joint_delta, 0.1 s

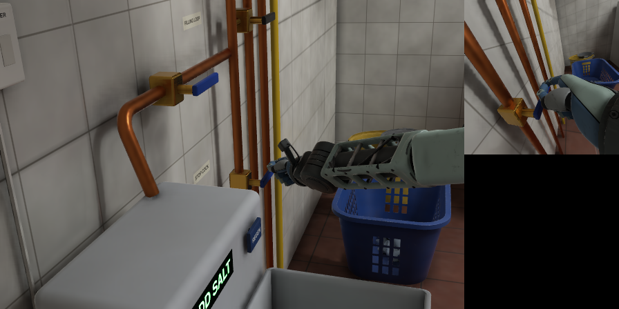R joints 42 -82 111 94 39 3 112, 288 739 632, 6 84 -54, 100 -5 4, 0, tips 28 65 79, 21 94 102, 5 34 54, -9 31 49, -19 32 46. Camera -837 396 1142, 87 33 -36, 33 -94 -5

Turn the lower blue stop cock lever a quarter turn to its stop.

R480529505543495484487500t500500500i503499500m500500500r500500501l500500500
